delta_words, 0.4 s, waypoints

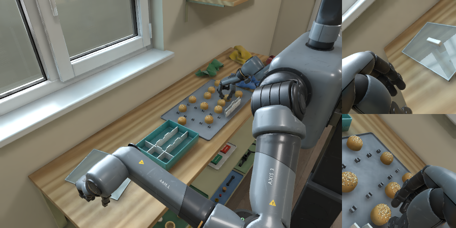R 278 692 1099, -2 100 0, -90 -1 43, 15, tips 16 32 123, 25 63 125, 6 62 124, -13 40 67. L -222 633 446, 0 100 0, 77 0 -64, 29, tips 17 -24 123, 26 -70 125, 6 -70 124, -13 -40 67. Base. Camera 801, -1 59 81, 100 1 0

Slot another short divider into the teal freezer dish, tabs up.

R right 56 down 6 away 51 cw 12 tipright 1t500500500i500500500m500500500r500500500 L right 0 tipaway 0 open 1t500500500i500500499m500500500r500500500 B500500500
